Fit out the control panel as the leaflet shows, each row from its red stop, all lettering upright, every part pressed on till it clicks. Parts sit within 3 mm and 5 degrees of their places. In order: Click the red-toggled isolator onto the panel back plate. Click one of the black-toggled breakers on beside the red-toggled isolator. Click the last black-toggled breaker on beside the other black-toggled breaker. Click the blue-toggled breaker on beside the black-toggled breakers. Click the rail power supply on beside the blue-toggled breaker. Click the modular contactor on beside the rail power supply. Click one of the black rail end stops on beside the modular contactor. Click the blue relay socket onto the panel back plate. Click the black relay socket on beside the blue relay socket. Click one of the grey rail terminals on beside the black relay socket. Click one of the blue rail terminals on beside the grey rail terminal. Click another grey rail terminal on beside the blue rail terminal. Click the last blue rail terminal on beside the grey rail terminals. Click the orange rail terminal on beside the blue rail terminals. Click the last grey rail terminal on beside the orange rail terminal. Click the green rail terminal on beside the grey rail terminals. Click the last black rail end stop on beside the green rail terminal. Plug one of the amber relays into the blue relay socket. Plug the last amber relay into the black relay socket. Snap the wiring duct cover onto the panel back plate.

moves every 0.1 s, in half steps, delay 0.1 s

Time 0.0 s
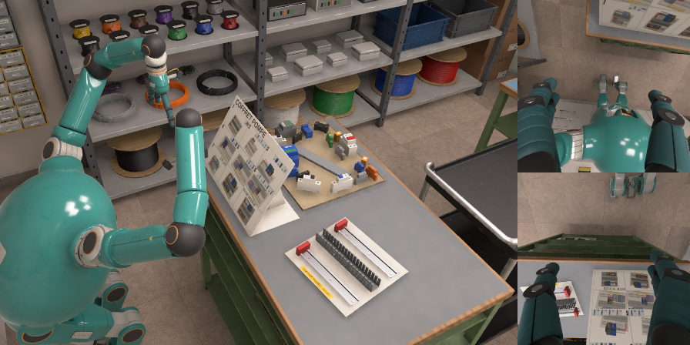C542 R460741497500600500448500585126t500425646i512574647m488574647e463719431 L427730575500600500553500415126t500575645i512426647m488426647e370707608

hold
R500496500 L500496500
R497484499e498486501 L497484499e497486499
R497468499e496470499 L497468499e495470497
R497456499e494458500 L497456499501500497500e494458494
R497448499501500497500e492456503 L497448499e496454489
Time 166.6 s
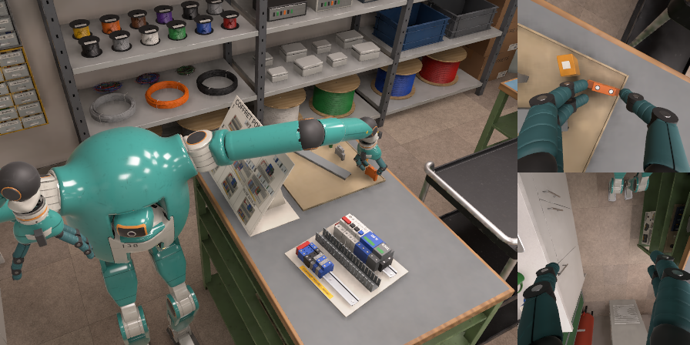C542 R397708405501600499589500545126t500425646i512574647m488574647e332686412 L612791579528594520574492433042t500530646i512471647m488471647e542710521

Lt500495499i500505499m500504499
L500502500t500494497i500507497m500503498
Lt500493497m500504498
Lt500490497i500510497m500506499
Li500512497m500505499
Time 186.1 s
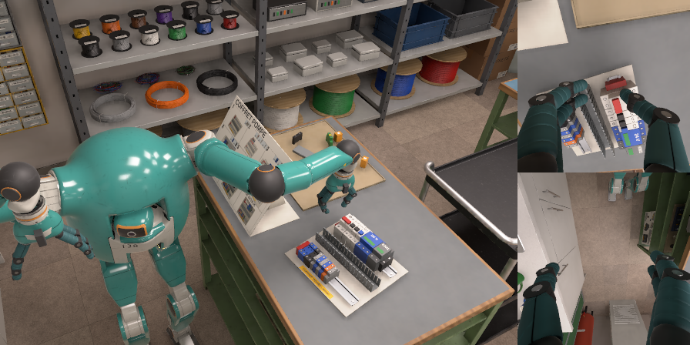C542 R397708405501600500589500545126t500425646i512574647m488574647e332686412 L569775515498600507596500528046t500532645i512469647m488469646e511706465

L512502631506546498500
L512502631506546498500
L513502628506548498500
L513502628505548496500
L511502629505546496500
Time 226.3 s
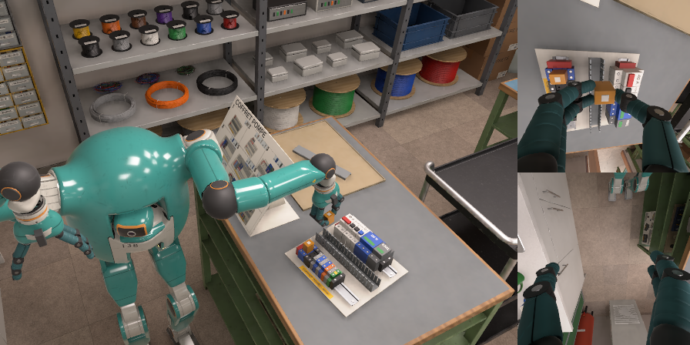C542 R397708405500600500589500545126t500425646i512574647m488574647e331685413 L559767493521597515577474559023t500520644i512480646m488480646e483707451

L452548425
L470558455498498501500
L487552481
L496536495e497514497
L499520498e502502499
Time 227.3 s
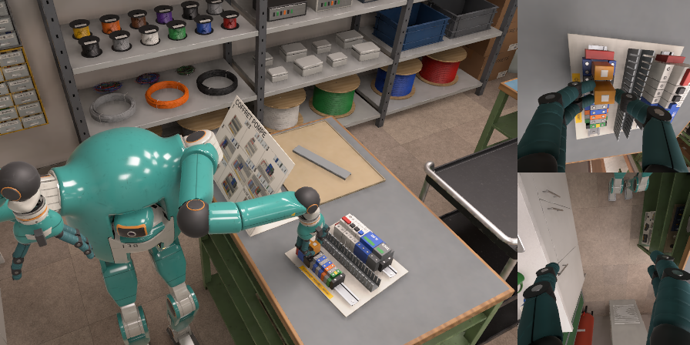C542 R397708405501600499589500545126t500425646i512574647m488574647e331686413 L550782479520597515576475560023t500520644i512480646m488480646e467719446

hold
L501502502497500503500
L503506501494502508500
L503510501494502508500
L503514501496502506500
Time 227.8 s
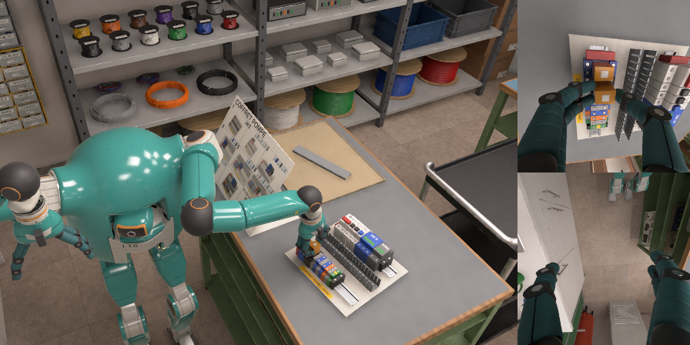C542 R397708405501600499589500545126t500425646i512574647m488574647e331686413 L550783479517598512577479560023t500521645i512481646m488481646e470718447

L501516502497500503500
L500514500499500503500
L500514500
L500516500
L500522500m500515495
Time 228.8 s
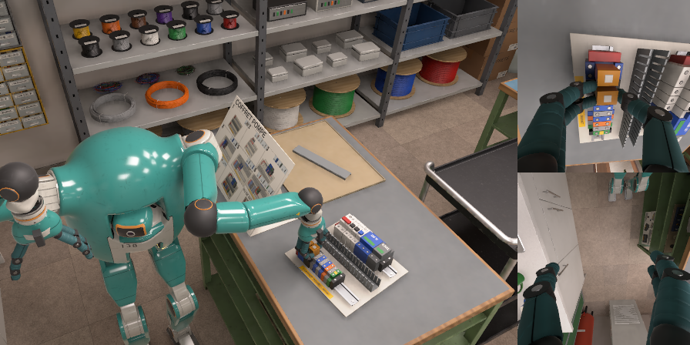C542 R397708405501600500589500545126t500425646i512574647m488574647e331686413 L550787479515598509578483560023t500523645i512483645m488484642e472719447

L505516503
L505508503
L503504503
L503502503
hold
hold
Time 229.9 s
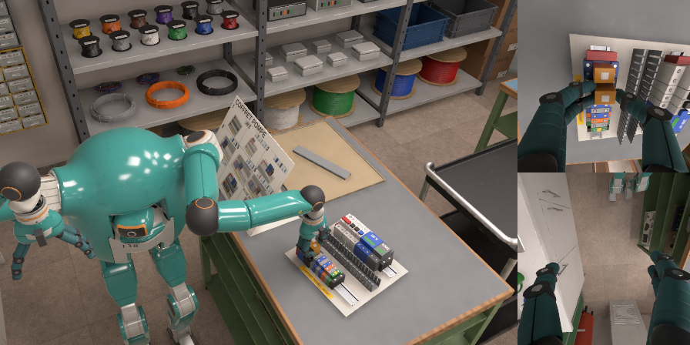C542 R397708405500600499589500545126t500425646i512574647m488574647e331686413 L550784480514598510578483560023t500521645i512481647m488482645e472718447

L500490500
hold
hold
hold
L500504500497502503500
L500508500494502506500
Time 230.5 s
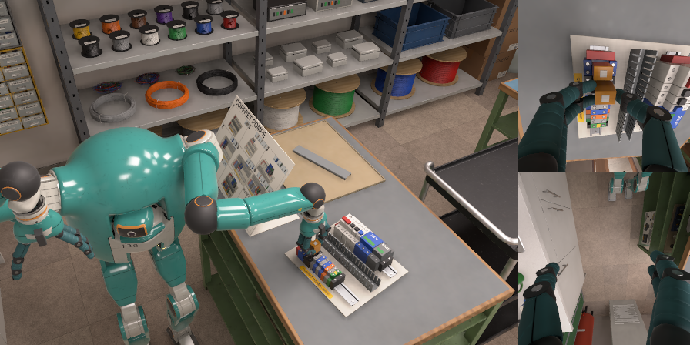C542 R397708405501600499589500545126t500425646i512574647m488574647e331686413 L550782480514598510578482560023t500521645i512482647m488482646e472717447

L500512500494502506500
L500516500493502504500t500482493m500516493
L500516500
L500516500
L500516500e504502501
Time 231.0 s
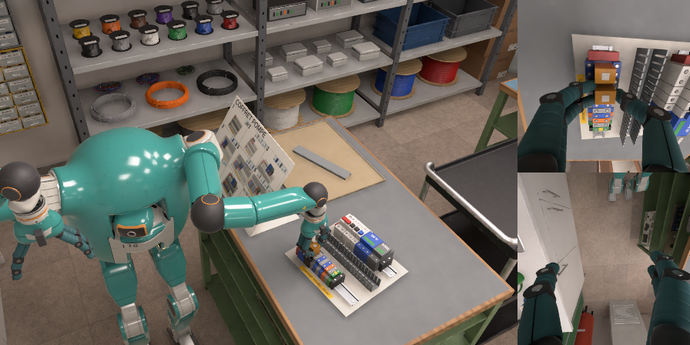C542 R397708405501600499589500545126t500425646i512574647m488574647e331686413 L550785480510599505579489560023t500521645i512482647m488482645e476716448

L500516500
L500522500
L501528502
L503530501t500480492i500514495m500512497
L503530501
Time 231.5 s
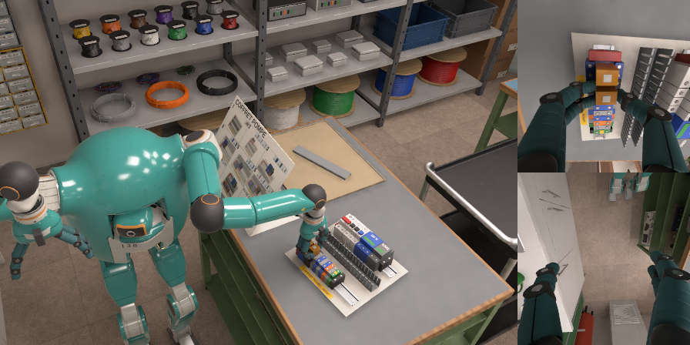C542 R397708405501600499589500545126t500425646i512574647m488574647e331686413 L550787479511599504580489560023t500522645i512483646m488483643e476716448

hold
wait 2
L503516503
L501506504
hold
L501510502
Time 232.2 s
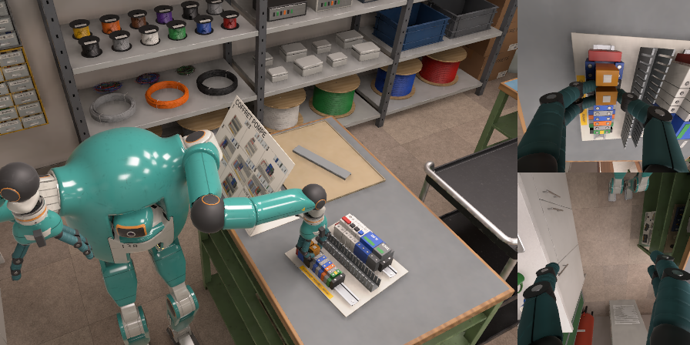C542 R397708405500600500589500545126t500425646i512574647m488574647e331686413 L550787479511599504580489560022t500522645i512483646m488483643e476716448

L501518502503500501500
L501526502
L501528504
L501528504
hold
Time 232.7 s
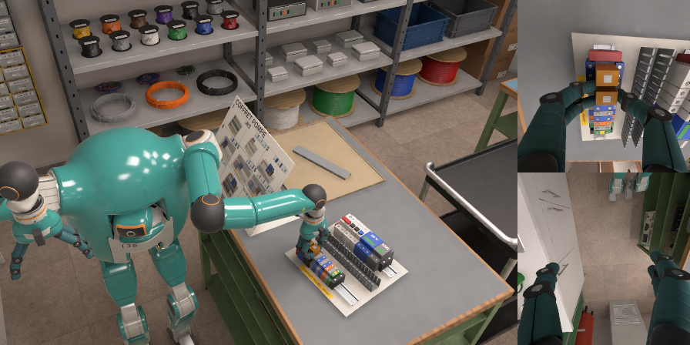C542 R397708405501600499589500545126t500425646i512574647m488574647e331686413 L550787479511599504580489559022t500522645i512483646m488484643e476716448

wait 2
L503516501
L504506499
hold
L504512499
L502518499
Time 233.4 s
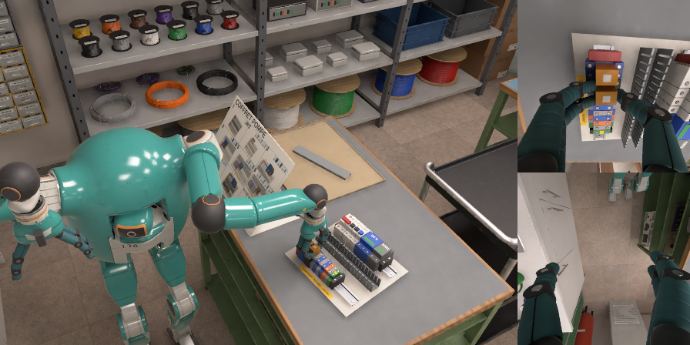C542 R397708405500600500589500545126t500425646i512574647m488574647e332686413 L550787479510599504580490560023t500522645i512483646m488483643e476716448

L502526499
L504528499
L504528499
hold
hold
hold
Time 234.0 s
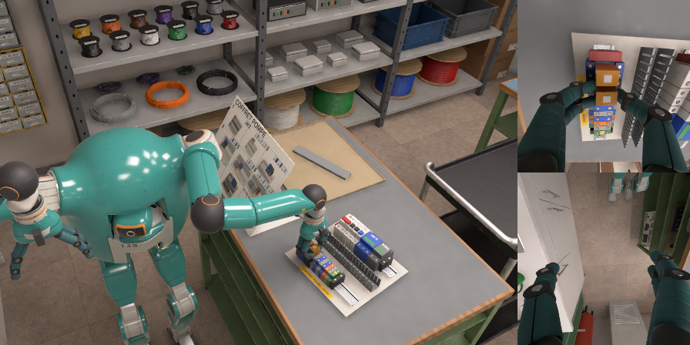C542 R396708405501600499589500545126t500425646i512574647m488574647e331686413 L550787479511599504580489559022t500522645i512483646m488484642e476717448

L504518499
L504510499
L504506499
L504504499
L504504499
hold
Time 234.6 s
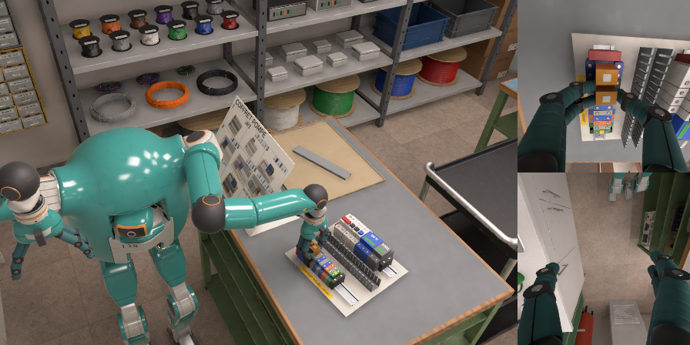C542 R397708405501600499589500545126t500425646i512574647m488574647e331686413 L550787479510599504580490559023t500522645i512483646m488483644e477716448

hold
L502500499
L502492499
L501484502t500481493m500514496
L499480503
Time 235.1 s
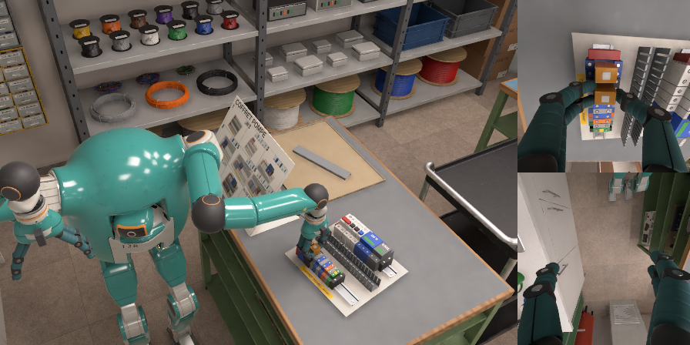C542 R397708405501600499589500545126t500425646i512574647m488574647e331686413 L550785479510599505580489559023t500521645i512482646m488482645e476716448

L499484503
L498492501
L500498500
Lm500515494
hold
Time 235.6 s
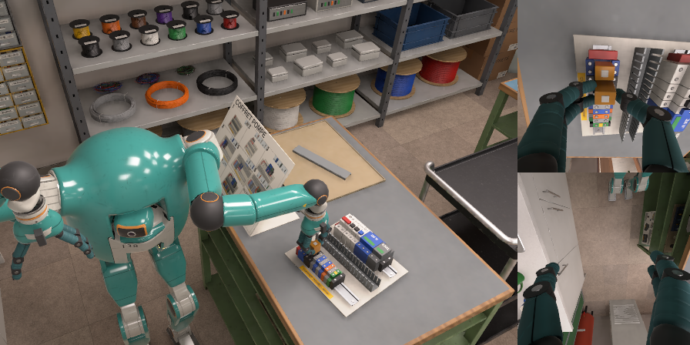C542 R397708405501600499589500545126t500425646i512574647m488574647e331686413 L550782479510599505580489560023t500522645i512482646m488482645e476714448

hold
hold
hold
L500502500
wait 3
L500504500498500501500
L500508500494500502500
L501514502494500502500
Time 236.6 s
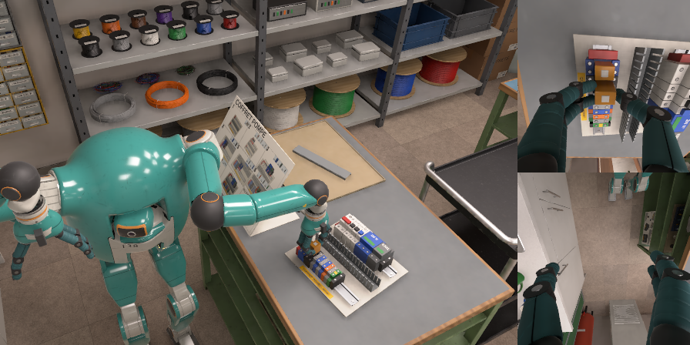C542 R397708405501600499589500545126t500425646i512574647m488574647e331686413 L550783479510599504580490560023t500522645i512482646m488482645e476714448

L501516502494500502500m500516494
L500516500e507498502
L500514500
L500514500
L500518500
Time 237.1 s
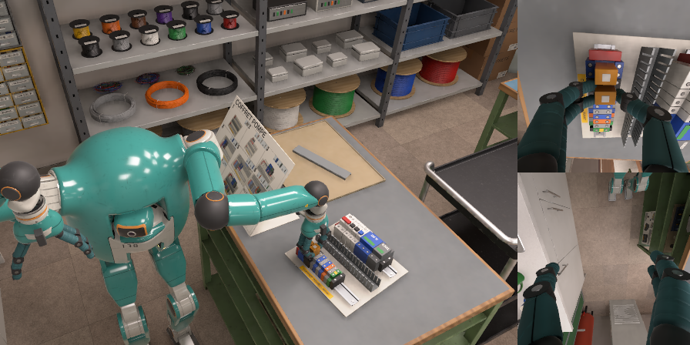C542 R397708405501600499589500545126t500425646i512574647m488574647e331685413 L550786479508600500580493560023t500522645i512482646m488482645e478714449

L500522500
L503528501
L503528501t500480492m500512497
L503528501
hold
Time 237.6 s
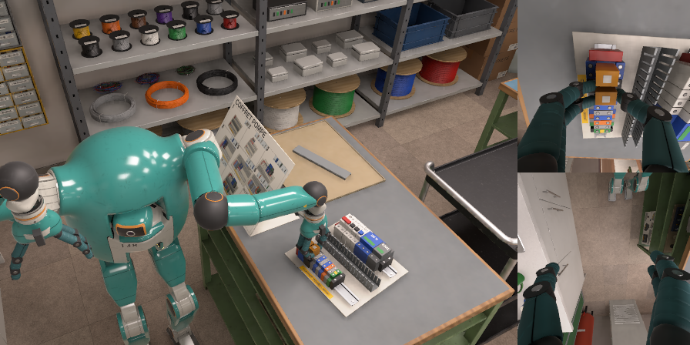C542 R396708405501600500589500545126t500425646i512574647m488574647e331686413 L550787479509600499580493560022t500522645i512483646m488483643e478715449

hold
L503520501
L503514501
L503510501
L500508500
L500508500
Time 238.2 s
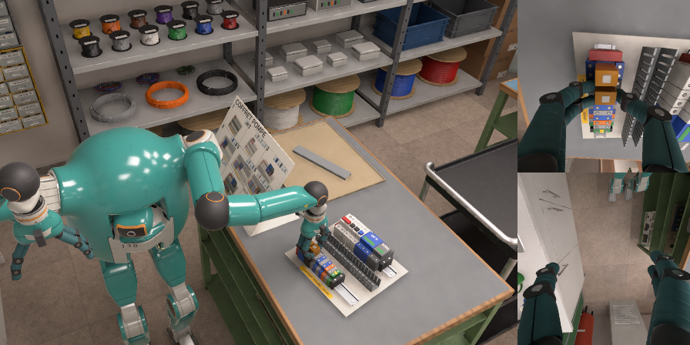C542 R397708405501600500589500545126t500425646i512574647m488574647e331686413 L550787479509600499580493560022t500522645i512482646m488482644e479715449

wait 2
L500506500
L500504500t500485495i500511496m500510498
L500502500t500495499i500504499m500503500
Lt500501500i500499500m500499500
Lt500502500i500498500m500498500
Lt500503500i500497500m500497500
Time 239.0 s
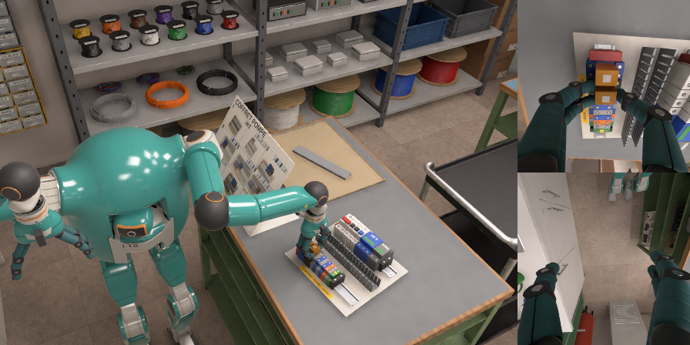C542 R397708405501600499589500545126t500425646i512574647m488574647e331686413 L550787479508600500580493560025t500523645i512481646m488481645e478714448

Lt500503500i500497500m500497500
hold
Lt500501500i500495500m500497500
Lm500497501
Lt500501500m500496501
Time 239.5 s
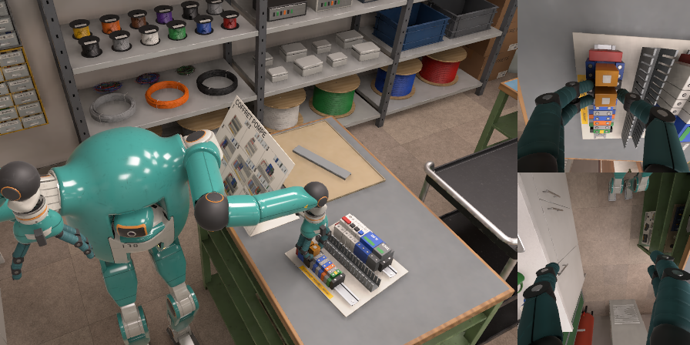C542 R397708405501600499589500545126t500425646i512574647m488574647e331686413 L550787479508600500580493560033t500527645i512477646m488478645e478715448

L503498501i500498500m500497501
L501494502496500499500m500498501
L501492502493500498500
L501494504491500499500
L501496504491502499500
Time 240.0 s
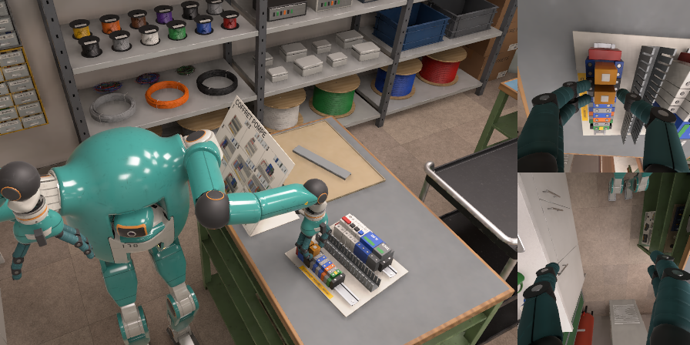C542 R397708405501600499589500545126t500425646i512574647m488574647e331686413 L550786480509600497580494560037t500527645i512474646m488474646e479713449

L501496502
L500498500498500501500
hold
hold
L500498500t500496500i500504500m500504500
Lm500505500
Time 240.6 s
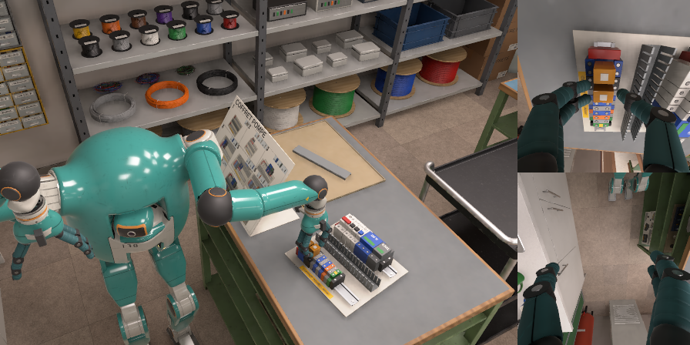C542 R397708405501600499589500545126t500425646i512574647m488574647e331686413 L550785480509599493580496560037t500527645i512474646m488474646e480711450

L500498500t500496500i500505500
Lt500496500i500504500m500505500
Lt500496500i500504500m500505500
Lt500496500i500504500m500505500
Lt500499500i500501500m500501500
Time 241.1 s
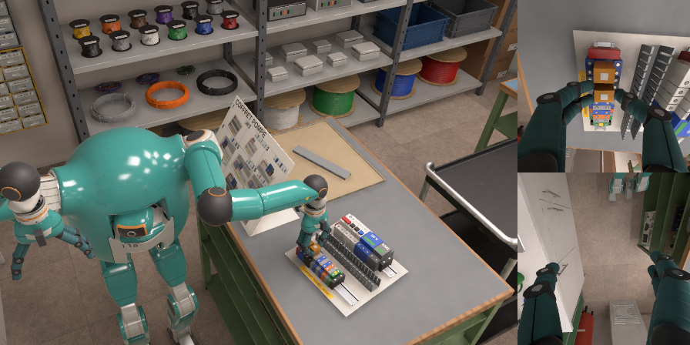C542 R397708405500600499589500545126t500425646i512574647m488574647e331686413 L550785480509599493580496560026t500522645i512479646m488479647e480711450

Lt500492497i500506498m500506498
L500502500t500485494i500511496m500512495
L500506500501500497500t500480492i500515495m500516494
L500508500i500515495
L500514500
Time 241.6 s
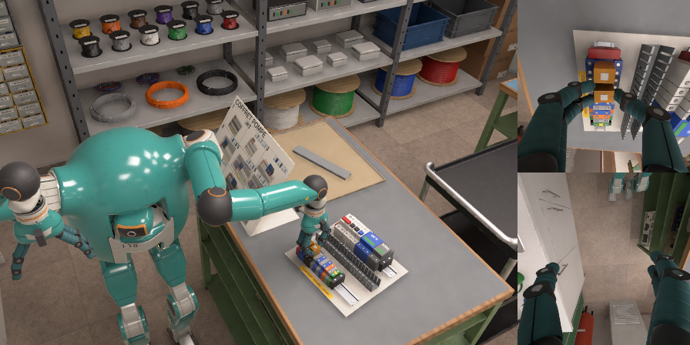C542 R397708405500600499589500545126t500425646i512574647m488574647e331686413 L550785480510599493580496560023t500521645i512480646m488481646e479712449

L500520500
L500522500m500516494
L500524500
L500524500
hold
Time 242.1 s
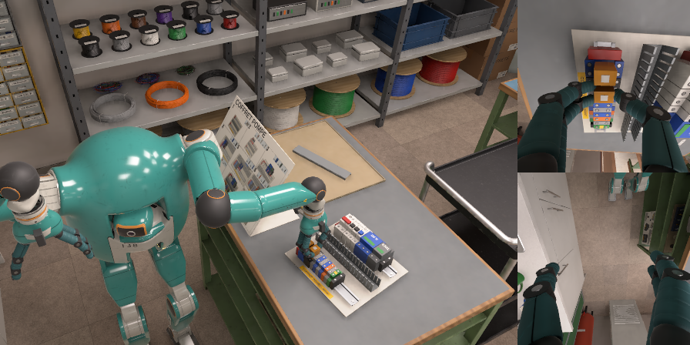C542 R397708405501600499589500545126t500425646i512574647m488574647e331686413 L550787480511599494580495560022t500520645i512481646m488481646e479713449

L500518500
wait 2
L500510500
L500502500
L502500499
L502498499
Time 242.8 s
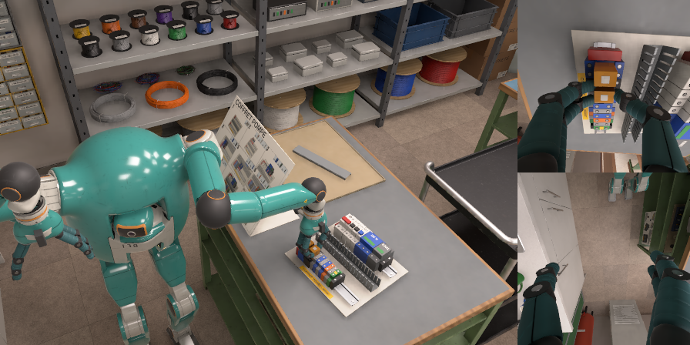C542 R397708405500600500589500545126t500425646i512574647m488574647e331686413 L550787480511599494580495560022t500520645i512481646m488481646e479713449

L500498500
L500498500
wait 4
L502496499
hold
hold
L500494500
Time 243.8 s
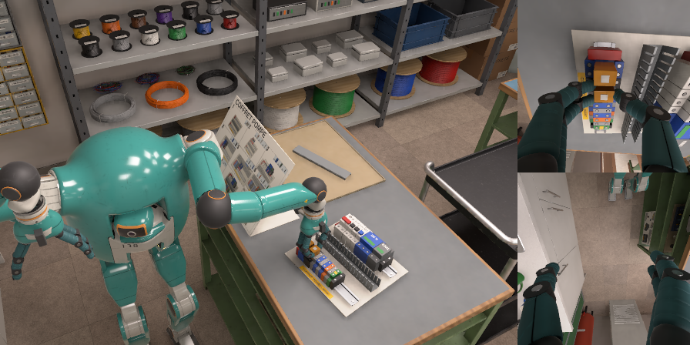C542 R397708405500600499589500545126t500425646i512574647m488574647e331686413 L550786480510599494580495560023t500520645i512481646m488481646e479713449

L500492500
L500492500
hold
hold
hold
L500490500
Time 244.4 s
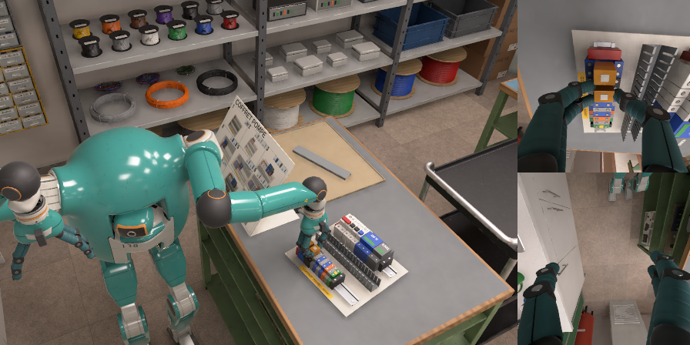C542 R397708405500600499589500545126t500425646i512574647m488574647e331686413 L550786480510599494580495560023t500520645i512481646m488481646e479713449

L500484500
L498480501e497484503
L498484501t500484493i500513495m500514495e494484502
L500488500t500487496i500510497m500511497
L500492500
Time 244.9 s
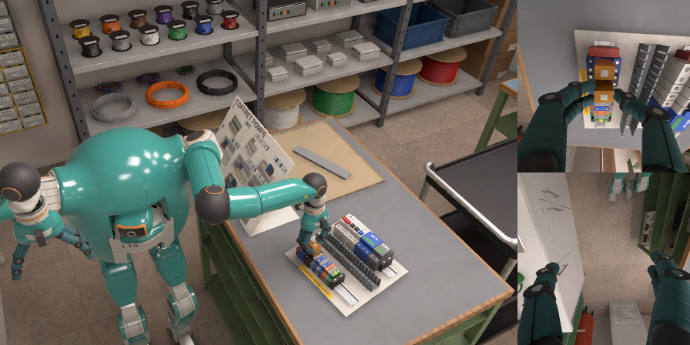C542 R397708405500600500589500545126t500425646i512574647m488574647e331686413 L550782480511599494580495560022t500520645i512481646m488481646e479710450

Lt500487495
Lm500511496
hold
hold
hold
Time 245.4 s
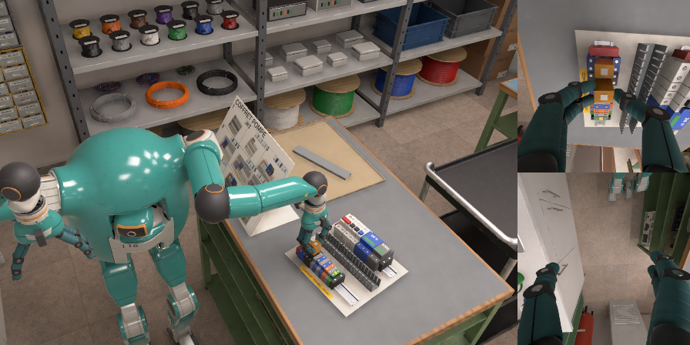C542 R397708405500600499589500545126t500425646i512574647m488574647e331686413 L550781480511599494580495560023t500520645i512481646m488481646e479709450

hold
L500502500
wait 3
L498504501499502498500
L499508503499504498500
L499512503
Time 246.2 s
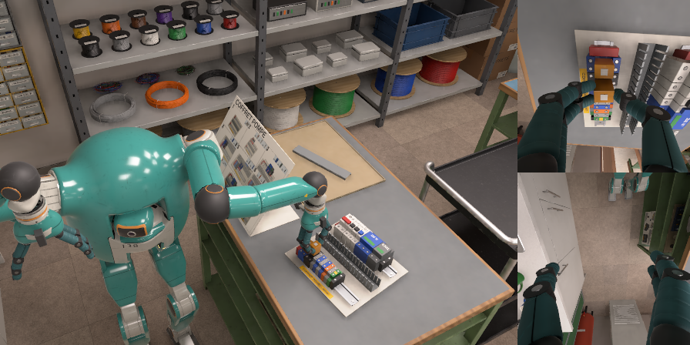C542 R397708405500600499589500545126t500425646i512574647m488574647e331686413 L550782480511599494580495559023t500520645i512481646m488481646e478709450

L500512500
L500514500
L500514500
L498514501
L500516500t500486495i500512496m500512496
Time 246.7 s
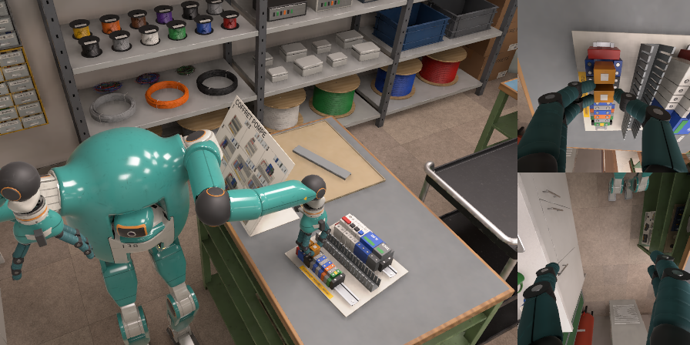C542 R397708405500600499589500545126t500425646i512574647m488574647e331686413 L550785480511599493581495558023t500520645i512481646m488481646e479711449

L501520502t500484494i500513495m500514495
L501524502t500482493i500514495m500515495
L500524500t500481493i500515495m500516495
L500522500t500481492m500515495
hold
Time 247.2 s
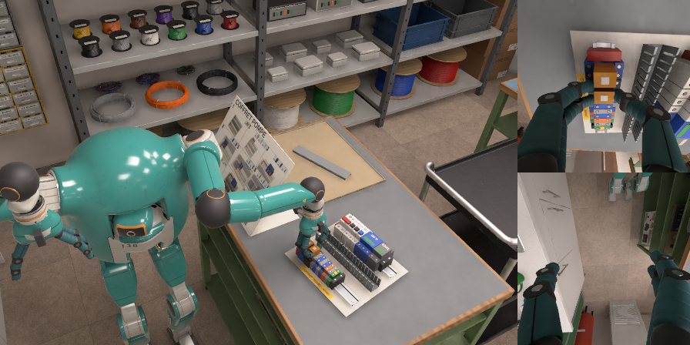C542 R397708405501600500589500545126t500425646i512574647m488574647e331686413 L550787480512599493581494558022t500520645i512481645m488481646e479713449

hold
L501510502
L501506502
hold
hold
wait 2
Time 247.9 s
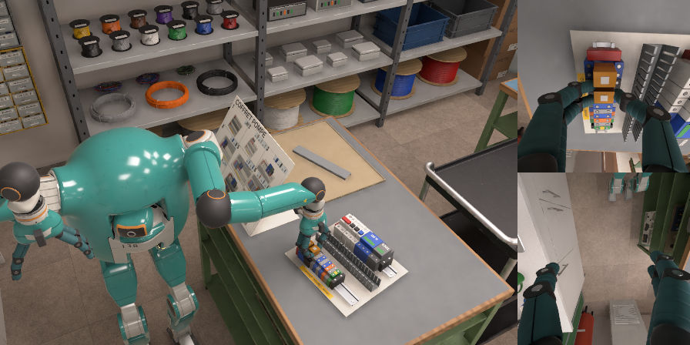C542 R397708405501600499589500545126t500425646i512574647m488574647e331686413 L550787480511599493581495558022t500520644i512481646m488481646e479713449

L500500500500500500500
hold
hold
hold
L500500500
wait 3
Lt500487496i500511497m500511497
L500504500t500496499i500503499m500503499
L500508500t500501500i500499500m500499500
Lt500502500i500498500m500498500
Lt500503500i500497500m500497500
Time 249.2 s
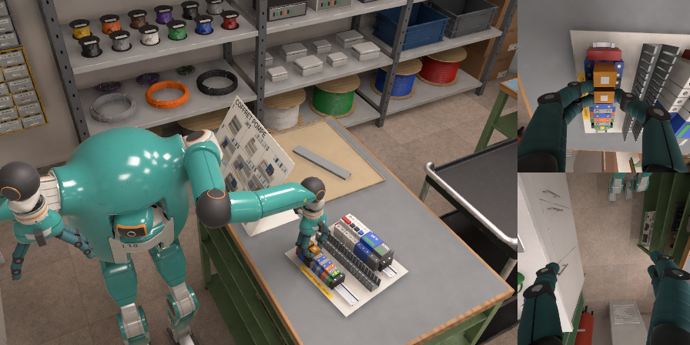C542 R397708405501600499589500545126t500425646i512574647m488574647e331686413 L550787480512599493581495558024t500521645i512480646m488480646e479713449

Lt500504500i500495500m500495500
Lt500506500i500494500m500493500
hold
hold
Li500498500
